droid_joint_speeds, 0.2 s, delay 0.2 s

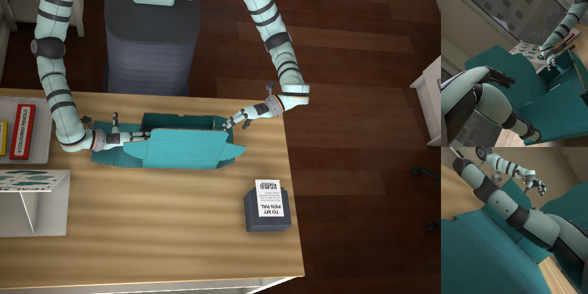R joints 40 21 -21 65 125 -83 -62, 514 -52 -3, 0 56 -83, 1 83 56, 81, tips 103 9 31, 27 122 79, 4 131 83. L joints 25 38 7 99 120 -86 -32, 511 234 143, 26 -49 -83, -32 77 -55, 81, tips 12 10 103, 18 -88 104, 3 -90 105. Torso joints 207. Base. Camera 1066 -64 1221, -40 21 -89, 7 98 19

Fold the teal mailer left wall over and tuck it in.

[0.00, 0.00, 0.00, -0.01, 0.00, 0.00, 0.00, 0.00, 0.000, 0.000, 0.000, -0.038, 0.010, -0.010, 0.028, -0.019, 0.035, -0.04, -0.04, 0.04, 0.01, -0.01, 0.05, -0.04, 0.00, 0.000, 0.000, 0.000, 0.000, 0.000, 0.000, 0.000, 0.000, 0.000, 0.000, 0.000, 0.000, 0.00]
